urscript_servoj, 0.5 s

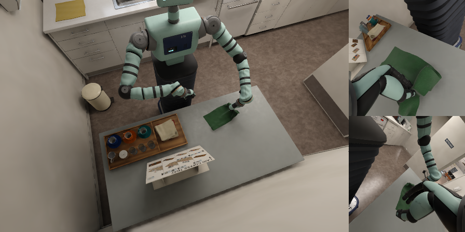R joints 62 45 -72 117 92 -58 7, 329 -8 1086, 0 0 -100, 0 100 0, 25, tips 13 20 104, 18 57 105, 3 58 105. L joints 35 45 -44 63 101 -82 -56, 451 341 900, -1 34 -94, -1 94 34, 0, tips 13 -29 105, 18 -41 105, 6 -41 106. Torso joints 441. Base. Camera 838 -266 2066, -38 11 -92, 32 95 -2
servoj([1.0757, 0.7889, -1.2634, 2.0489, 1.6009, -1.0172, 0.1141]) # right
rq_move(177) # right
set_thumb([0.013, 0.020, 0.104]) # right
set_index([0.018, 0.057, 0.105]) # right
set_middle([0.003, 0.058, 0.105]) # right
servoj([0.6066, 0.7832, -0.7627, 1.0951, 1.7641, -1.4309, -0.9805]) # left
rq_move(255) # left
set_thumb([0.013, -0.029, 0.105]) # left
set_index([0.018, -0.041, 0.105]) # left
set_middle([0.006, -0.041, 0.106]) # left
set_torso([0.441])
set_base([0.000, 0.000, 0.0000])

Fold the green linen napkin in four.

set_thumb([0.012, 0.020, 0.105]) # right
set_middle([0.003, 0.058, 0.106]) # right
servoj([0.6059, 0.8076, -0.7732, 1.1481, 1.7495, -1.4418, -0.9299]) # left
set_thumb([0.016, -0.057, 0.092]) # left
set_index([0.015, -0.022, 0.095]) # left
set_middle([0.004, -0.031, 0.100]) # left
